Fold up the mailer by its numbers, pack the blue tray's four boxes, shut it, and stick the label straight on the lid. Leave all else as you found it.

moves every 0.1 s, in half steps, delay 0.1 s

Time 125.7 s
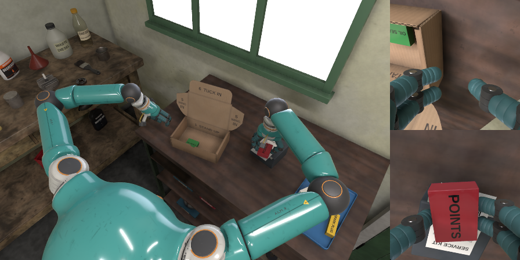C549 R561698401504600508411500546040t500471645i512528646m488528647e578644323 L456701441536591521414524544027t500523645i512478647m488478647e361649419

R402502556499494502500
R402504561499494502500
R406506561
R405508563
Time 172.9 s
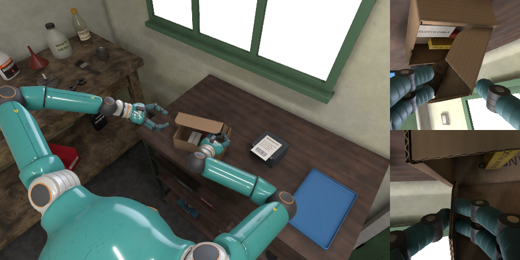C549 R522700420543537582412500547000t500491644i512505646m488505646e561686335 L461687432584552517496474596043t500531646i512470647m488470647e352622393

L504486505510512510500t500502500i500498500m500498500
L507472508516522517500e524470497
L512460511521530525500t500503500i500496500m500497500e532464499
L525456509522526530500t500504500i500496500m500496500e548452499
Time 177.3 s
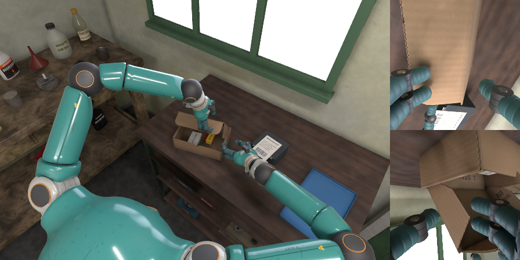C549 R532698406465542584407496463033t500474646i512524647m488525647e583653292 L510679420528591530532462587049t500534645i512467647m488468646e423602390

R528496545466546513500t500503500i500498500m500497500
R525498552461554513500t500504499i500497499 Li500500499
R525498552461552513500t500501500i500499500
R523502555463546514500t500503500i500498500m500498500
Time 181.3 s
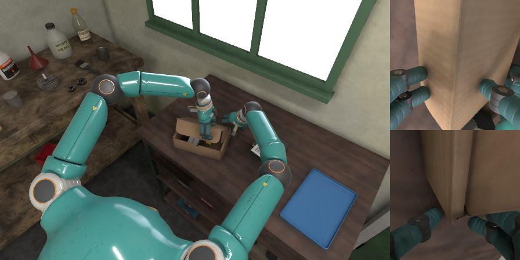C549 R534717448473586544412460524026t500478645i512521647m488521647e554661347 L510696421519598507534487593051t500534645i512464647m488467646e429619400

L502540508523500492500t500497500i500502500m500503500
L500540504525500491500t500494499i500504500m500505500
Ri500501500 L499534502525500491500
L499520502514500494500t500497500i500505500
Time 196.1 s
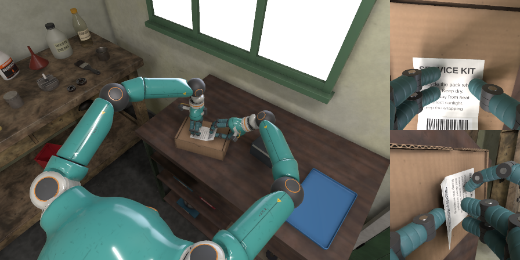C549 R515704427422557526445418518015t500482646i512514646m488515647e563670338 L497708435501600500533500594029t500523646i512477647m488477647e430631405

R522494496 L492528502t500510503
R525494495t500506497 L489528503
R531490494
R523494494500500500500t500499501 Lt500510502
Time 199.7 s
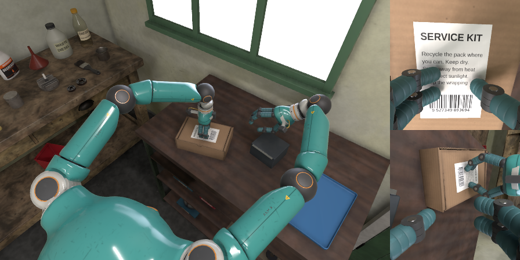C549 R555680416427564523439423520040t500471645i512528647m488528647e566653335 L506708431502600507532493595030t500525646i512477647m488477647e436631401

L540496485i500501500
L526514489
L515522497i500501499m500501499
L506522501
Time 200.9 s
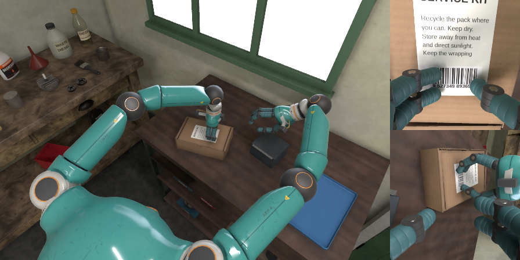C549 R555680415427564524439423520040t500471645i512528647m488528647e565653335 L513709428502600507532493595029t500524646i512478646m488478646e444635398

L501522503
R505502503 Li500496502
hold
Li500495502m500496502
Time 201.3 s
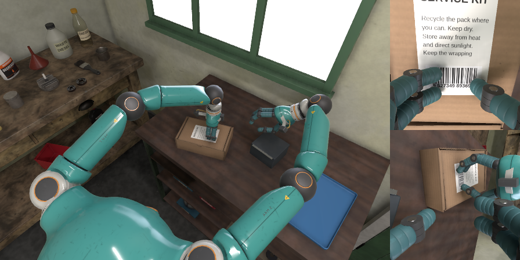C549 R555680415427564524439423520040t500471645i512528647m488528647e565653336 L513709428502600507532493595029t500524646i512479646m488478646e444635398

hold
hold
L495498504i500495502m500496502
L486472509t500502500i500492502m500493502
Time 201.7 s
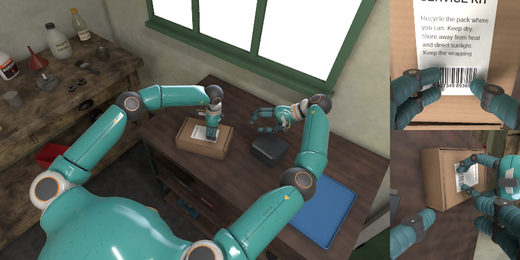C549 R555680415427564524439423520040t500471645i512528647m488528647e565653336 L513708428502600507532493595029t500524646i512478647m488478647e444635398

L464448517500500500500
L440438520497500501500t500503500i500498499m500498499
L422442527495500502500t500503500m500499499e437454521
L415442532492500502500t500503500i500500499m500499499e429458519
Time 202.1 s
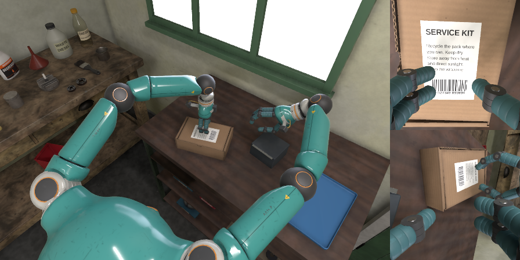C549 R555680415427564524439423520040t500471645i512528647m488528647e565653336 L504698432502600506532494595038t500527646i512472648m488472648e436628400

L414444533492500502500t500504500i500498499m500497499e430466517
L414444533492500502500e433470512
L412444533491500504500t500505500i500495500m500496500
L419448529494500503500i500496500
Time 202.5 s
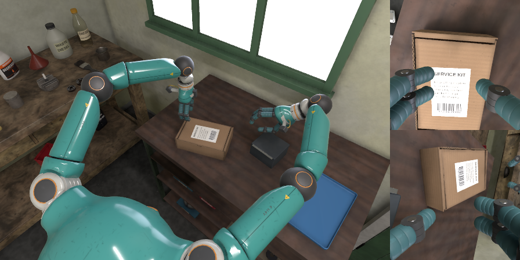C549 R556680416427564524439423520040t500471645i512528647m488528647e565653336 L484685439500600500532500595044t500531646i512470647m488470647e420619404

L449470518496500503500
hold
L502500501
hold
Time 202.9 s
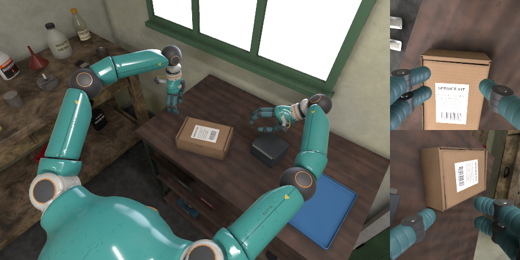C549 R555680416427564524439423520040t500471645i512528647m488528647e565653336 L475679442499600497532503595050t500534646i512467647m488468647e412617404

hold
hold
hold
hold
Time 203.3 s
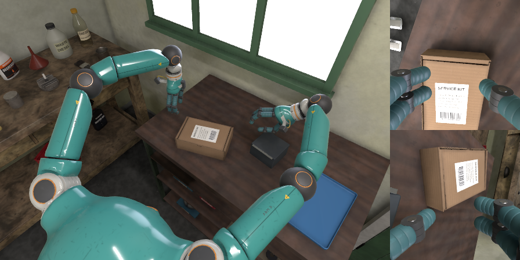C549 R555680416427564524439423520040t500471645i512528647m488528647e565653336 L475679442499600497532503595050t500534646i512467647m488468647e412617404

hold
hold
hold
hold
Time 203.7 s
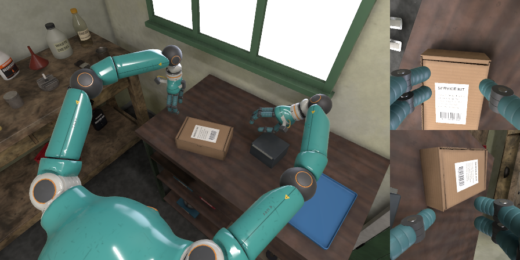C549 R555680416427564524439423520040t500471645i512528647m488528647e565653336 L475679442499600497532503595050t500534646i512467647m488468647e412617404

hold
hold
hold
hold
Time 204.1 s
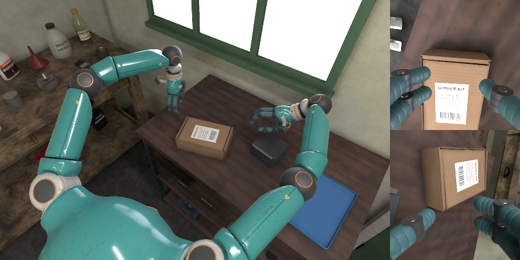C549 R556680416427564524439423520040t500471645i512528647m488528647e565653336 L475679442499600497532503595050t500534646i512467647m488468647e412617404

done
